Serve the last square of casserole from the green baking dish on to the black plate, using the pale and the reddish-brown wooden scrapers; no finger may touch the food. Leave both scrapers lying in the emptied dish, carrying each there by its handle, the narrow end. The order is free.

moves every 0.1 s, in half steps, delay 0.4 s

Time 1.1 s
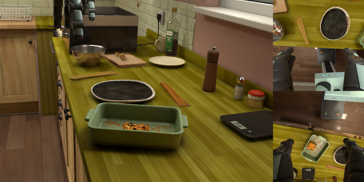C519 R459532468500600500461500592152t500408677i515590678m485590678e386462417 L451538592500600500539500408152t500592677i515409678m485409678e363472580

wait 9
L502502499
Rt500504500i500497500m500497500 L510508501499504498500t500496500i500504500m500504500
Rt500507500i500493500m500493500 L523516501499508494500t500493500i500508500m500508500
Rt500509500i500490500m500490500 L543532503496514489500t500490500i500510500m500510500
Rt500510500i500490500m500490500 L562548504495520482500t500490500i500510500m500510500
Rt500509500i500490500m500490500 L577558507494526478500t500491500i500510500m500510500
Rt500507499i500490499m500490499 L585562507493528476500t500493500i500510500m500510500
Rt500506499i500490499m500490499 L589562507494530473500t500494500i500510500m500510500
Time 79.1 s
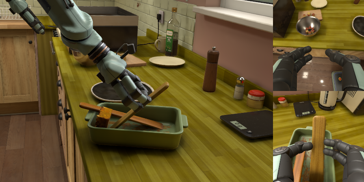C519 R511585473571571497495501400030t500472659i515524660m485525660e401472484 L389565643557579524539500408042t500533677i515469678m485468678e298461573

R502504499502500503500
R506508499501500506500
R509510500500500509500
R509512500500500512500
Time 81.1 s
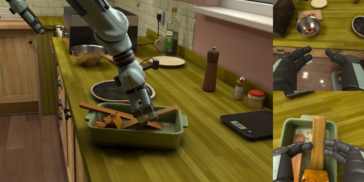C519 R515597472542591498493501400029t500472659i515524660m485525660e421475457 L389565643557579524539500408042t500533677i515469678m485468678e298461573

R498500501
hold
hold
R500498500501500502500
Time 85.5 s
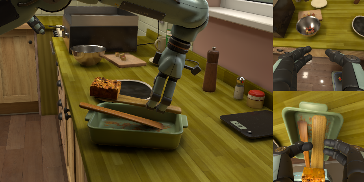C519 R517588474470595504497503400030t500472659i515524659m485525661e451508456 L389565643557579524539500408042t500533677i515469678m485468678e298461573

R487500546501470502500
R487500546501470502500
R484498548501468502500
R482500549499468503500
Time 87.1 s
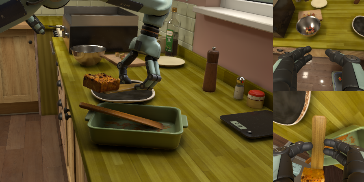C519 R502588514476595481577507437030t500472659i515524659m485525661e443509482 L389565643557579524539500408042t500533677i515469678m485468678e298461573

R453500559499462503500i500493499m500484491e468492532
R453498559499462503500
R452498557498462501500
R452498557498462501500
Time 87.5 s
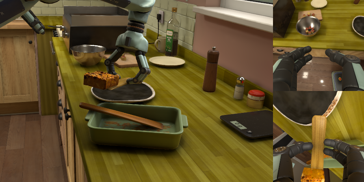C519 R492588529483595474593507464030t500472659i515524659m485525661e438506488 L389565643557579524539500408042t500533677i515469678m485468678e298461573

R450500558498462501500
R452500557498462501500
R455500558500462500500
R456502557500462500500
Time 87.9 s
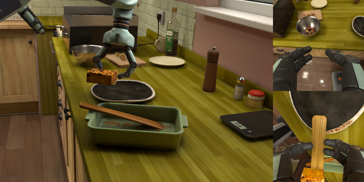C519 R482588541491595471599507492030t500472659i515524660m485525661e432504496 L389565643557579524539500408042t500533677i515469678m485468678e298461573

R459506558499462498500
R462510558497464499500
R463514560498464501500
R466516563500464500500
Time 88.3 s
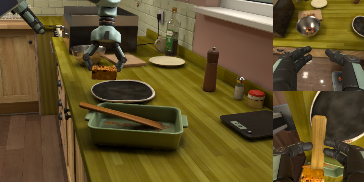C519 R472588554499595470598508521030t500472659i515524660m485525661e425503502 L389565643557579524539500408042t500533677i515469678m485468678e298461573

R470518565499464498500
R473520566499464498500
R477522566499466498500
R481520564499468498500
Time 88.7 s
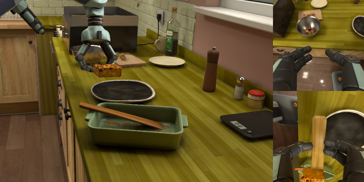C519 R464591567507595470588508547030t500472659i515524660m485525661e420505510 L389565643557579524539500408042t500533677i515469678m485468678e298461573

R485520559500472500500
R488518555500476500500
R493514545499482498500
R496510534499486498500
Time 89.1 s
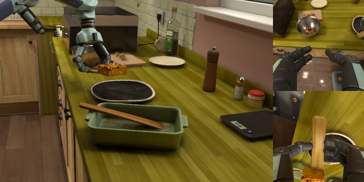C519 R459596581515595473573507568030t500472659i515524660m485525661e414512518 L389565643557579524539500408042t500533677i515469678m485468678e298461573

R498506524499490498500
R499504514i500493500m500484490
hold
R501498502501500497500
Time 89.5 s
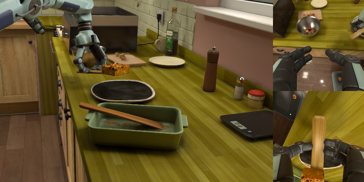C519 R457599592519595476561508579030t500472659i515524660m485525661e410523527 L389565643557579524539500408042t500533677i515469678m485468678e298461573

hold
R499498498
hold
hold
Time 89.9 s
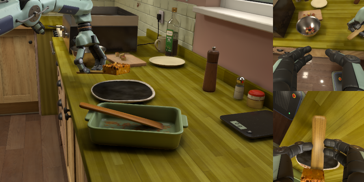C519 R457600595520595477558508581030t500472659i515524660m485525661e408529530 L389565643557579524539500408042t500533677i515469678m485468678e298461573

hold
hold
R502498499
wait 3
R500500500500498500500
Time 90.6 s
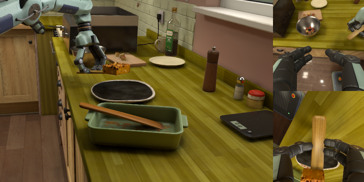C519 R457600595520595477559507581030t500472659i515524660m485525661e409528529 L389565643557579524539500408042t500533677i515469678m485468678e298461573

R500504500502498503500
R499508503503500510500
R498512504505502513500
R499510503509500516500
R501506502512500516500
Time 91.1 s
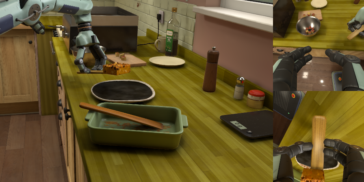C519 R457600595520595477558507581030t500472659i515524660m485525661e409528529 L389565643557579524539500408042t500533677i515469678m485468678e298461573

R503500498514500517500
R502498496514500517500
R504492495515500514500
R504492495515502514500
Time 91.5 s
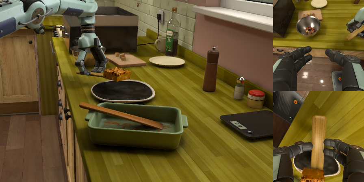C519 R457603596510598482558509581030t500472659i515524660m485525661e413530528 L389565643557579524539500408042t500533677i515469678m485468678e298461573

R506490494516502516500
R506490494516500516500
R506488494515500514500
R504486495515502514500m500483489
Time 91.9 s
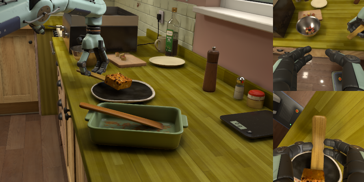C519 R457603596497600493556507582030t500472659i515524660m485525661e420525521 L389565643557579524539500408042t500533677i515469678m485468678e298461573

R504484495515502514500e536496461
R504482495512502514500e533502465
R504482495511500515500e523504476
R502480496511500515500e519502480
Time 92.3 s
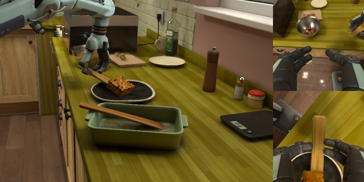C519 R458601595485599505556504583030t500472659i515524661m485525661e428522513 L389565643557579524539500408042t500533677i515469678m485468678e298461573

R503482498510500513500e518508483
R502482499510500513500e515508487
R498484501507500512500e509508492
R493486504505500509500e506506494
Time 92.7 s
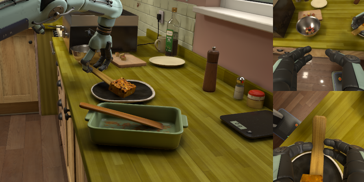C519 R459598595475595516557502582030t500472659i515524661m485525660e434521506 L389565643557579524539500408042t500533677i515469678m485468678e298461573

R488492507503500505500
R486498508
R484498512
R482500513500500500500
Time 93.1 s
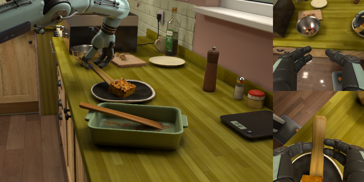C519 R459594595465591522557501582030t500472659i515524661m485525660e437523503 L389565643557579524539500408042t500533677i515469678m485468678e298461573

R480500514
R480498514i500492497m500485492
R478496515
R478496515503500501500
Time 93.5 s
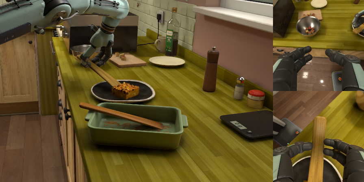C519 R456593597463590523557502582029t500472659i515524662m485525659e437523503 L389565643557579524539500408042t500533677i515469678m485468678e298461573

R478490515
R478480515500500500500
R477472516496500498500
R478470515497500495500
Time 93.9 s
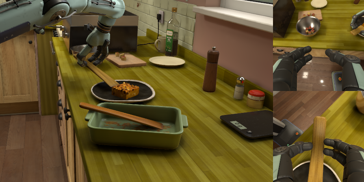C519 R451593600463590523557502582029t500472659i515524662m485525659e436523505 L389565643557579524539500408042t500533677i515469678m485468678e298461573

R485476511497500495500
R491484505
R497492502t500515492i500491496
hold
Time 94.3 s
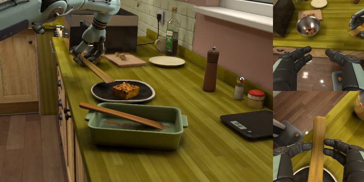C519 R447589603463590523557502582029t500472659i515524662m485525659e433521507 L389565643557579524539500408042t500533677i515469678m485468678e298461573

hold
R500500500
R500498500
R500490500
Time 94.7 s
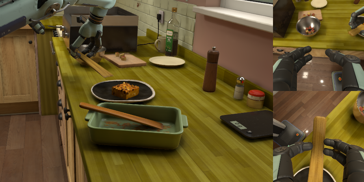C519 R444585605465591522557501582029t500472659i515524662m485525659e430519509 L389565643557579524539500408042t500533677i515469678m485468678e298461573

R501476497
R502464487
R507458471499498498500i500491495m500486493
R514466444499494498500
R519478420500490500500
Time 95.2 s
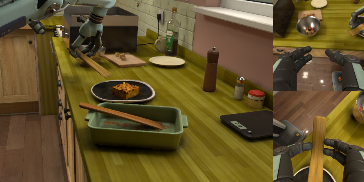C519 R445585605465591522557501582029t500472659i515524661m485525659e430519509 L389565643557579524539500408042t500533677i515469678m485468678e298461573

R525490401500488500500
R526496391498488501500
R524498388498486501500
R524500388498486501500
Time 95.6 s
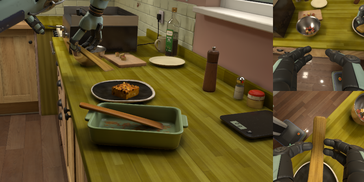C519 R446577598466591521555501584030t500472659i515524661m485525659e431512503 L389565643557579524539500408042t500533677i515469678m485468678e298461573

R526500387498486501500
R528500388498486501500
R528500388497488499500
R527500388497488499500
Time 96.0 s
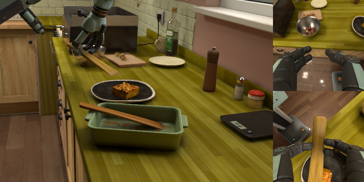C519 R451576576464591519547501588030t500472659i515524661m485525659e437501484 L389565643557579524539500408042t500533677i515469678m485468678e298461573

R527500388498486501500
R528500388498486501500
R528500388498486501500
R527500388498486501500
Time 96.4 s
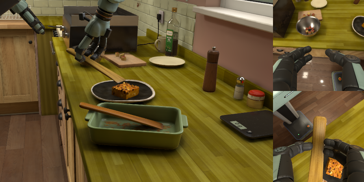C519 R456576552463592515539501592030t500472659i515524661m485525659e439494466 L389565643557579524539500408042t500533677i515469678m485468678e298461573

R527500388498486501500
R528498388498488501500i500490495m500487494
R527498388498488501500
R527500388499486503500e493496447
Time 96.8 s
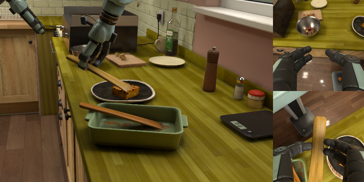C519 R461576530462592512531501595030t500472659i515524661m485525659e438489450 L389565643557579524539500408042t500533677i515469678m485468678e298461573

R527500388499486503500e493500451
R529502392498488501500e492500457
R526508407498490501500
R527518425498490501500
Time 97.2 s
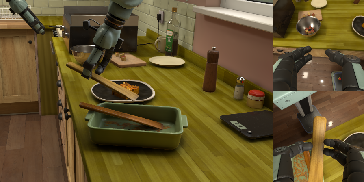C519 R467576503460591508521501598029t500472659i515524661m485525659e435486438 L389565643557579524539500408042t500533677i515469678m485468678e298461573

R528536452497494499500
R529552474499498498500
R529558490498498497500
R529562495
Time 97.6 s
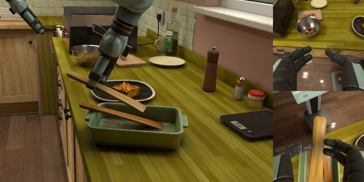C519 R473577480459591504512501599029t500472659i515524661m485525659e434486427 L389565643557579524539500408042t500533677i515469678m485468678e298461573

R527556499500500496500
R524550498
R520536498500500496500
R513526499500500496500
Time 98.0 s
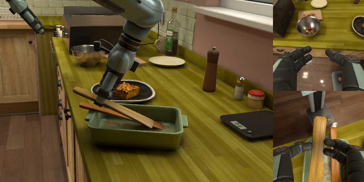C519 R479587473459591502509501600029t500472659i515524661m485525659e438491426 L389565643557579524539500408042t500533677i515469678m485468678e298461573

R510518501
R509514500
R507510501501500497500i500490494m500487495
R504506500
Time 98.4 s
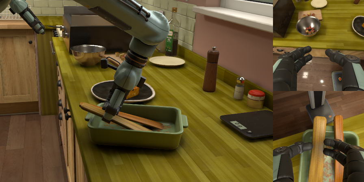C519 R484597473461592502509501600029t500472659i515524661m485525659e443497428 L389565643557579524539500408042t500533677i515469678m485468678e298461573

hold
hold
hold
Rt500508496i500494497m500494498
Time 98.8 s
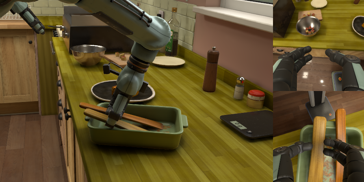C519 R486601473463593502509501600029t500472659i515524661m485525659e445499428 L389565643557579524539500408042t500533677i515469678m485468678e298461573

Rt500499500i500499500m500499500
Ri500501500m500501500
Rt500499500
Rt500499500i500502500m500501500
R500502500500500500500t500498500i500502500m500501500
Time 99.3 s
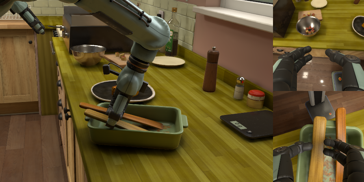C519 R487601473463593502509501600030t500472659i515524661m485525659e445499428 L389565643557579524539500408042t500533677i515469678m485468678e298461573

Rt500494500i500505500m500505500
Rt500492500i500507499m500506500
Rt500493501
Rm500503501
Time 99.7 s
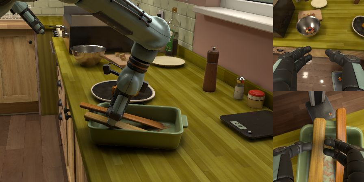C519 R487601473463593502509501600032t500471659i515525661m485526659e445499428 L389565643557579524539500408042t500533677i515469678m485468678e298461573

Rt500498501i500501500
Rt500499500
hold
hold
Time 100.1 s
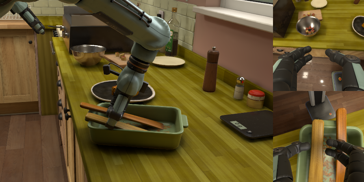C519 R487601473463593502509502600044t500465659i515532660m485531659e445499428 L389565643557579524539500408042t500533677i515469678m485468678e298461573

Rt500500501
Rt500501501
hold
R499502498t500501500
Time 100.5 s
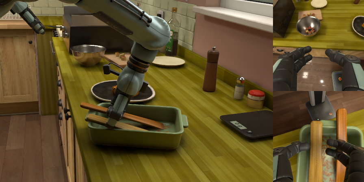C519 R487601473463593502509502600046t500464658i515532660m485532660e445499428 L389565643557579524539500408042t500533677i515469678m485468678e298461573

Rt500501500
hold
hold
R502498499
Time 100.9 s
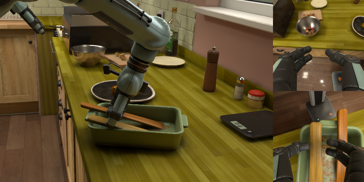C519 R487601473463593501509502600044t500465659i515532660m485532660e445499428 L389565643557579524539500408042t500533677i515469678m485468678e298461573

R504492500
R507480501
R509464500
R509446500
